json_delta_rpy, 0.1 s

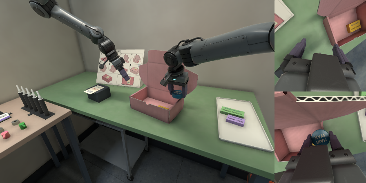R 323 -137 118, 31 -5 -95, -16 -99 0, 58. L 347 196 159, 21 -37 -90, -70 -70 13, 94. Base. Camera -307 -278 445, 77 47 -44, 49 -87 -7

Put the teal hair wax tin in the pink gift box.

{"right": {"position": {"x": 5.5, "y": 15.8, "z": -8.5}, "rotation": {"roll": 0.0, "pitch": 0.1, "yaw": -0.7}, "grip": 0.59}}
